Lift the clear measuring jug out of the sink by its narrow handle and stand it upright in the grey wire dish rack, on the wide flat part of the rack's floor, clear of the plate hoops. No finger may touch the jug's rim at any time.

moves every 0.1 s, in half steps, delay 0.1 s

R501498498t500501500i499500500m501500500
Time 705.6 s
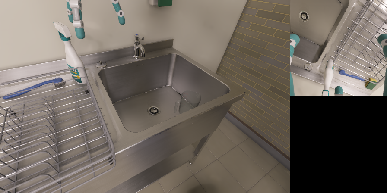C543 R466525349500600500412500452142t500418647i571541647m429541647e530463345

R503508503501506498500t500512500i490494500m510494500
R507524511504516495500
R513546522505528491500t500510499i491495499m509495499e493518502
R519566534507540488500t500507499i491495499m509495499e492524504
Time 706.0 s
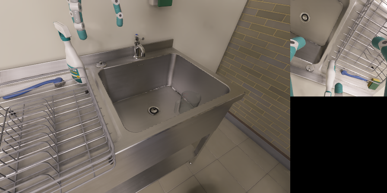C543 R466527350501600501410501457125t500429647i561535647m439535647e530463345

R525586542510552485500t500506500i490495500m510494500e485532503
R530596551513560485500t500505500i490494500m510494500e479532503
R533602554514566483500t500506500i489494500m511494500e476532504
R539606556515568482500t500507500i490494500m510494500e473530504
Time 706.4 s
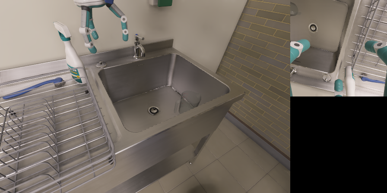C543 R470541357510599504402511484102t500437647i550529647m450529647e528467345

R545604556517570480500t500508500i490494500m510494500e471530504
R550602555517570480500t500509500i490494500m510494500e468538510
R551600551518570481500t500509500i490494500m510494500
R557598550518568481500t500509500i490494500m510494500
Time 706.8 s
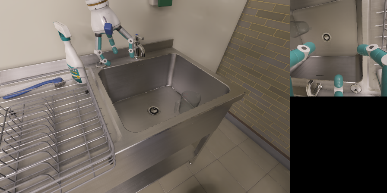C543 R477558367523597505405521523076t500448646i537522647m463521647e524473346

R560594550520568483500t500511500i491495500m509495500
R565592550520568483500t500512500i496497500m505498500
R571592546521570484500t500512500i497498500m503498500
R574592546520570485500t500501500i498499500m502499500
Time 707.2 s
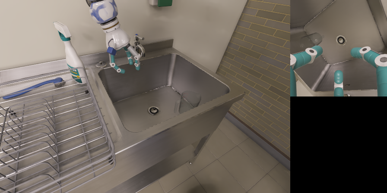C543 R487573375534594503423526559053t500461647i529516647m472516647e521481350

R576588543520570488500t500507498i487493496m513493496
R579586543522570490500t500505500i499500500m501500500
R583584538523570491500t500509498i492495497m508495497
R586582538525570492500t500501501i505503502m494503502
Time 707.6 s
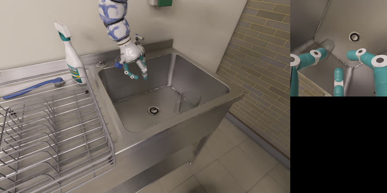C543 R499588382541591499454522586039t500469646i522513645m478513645e521490357

R585578535525568495500
R590578533525568495500
R589576530527568496500
R593576529527568496500
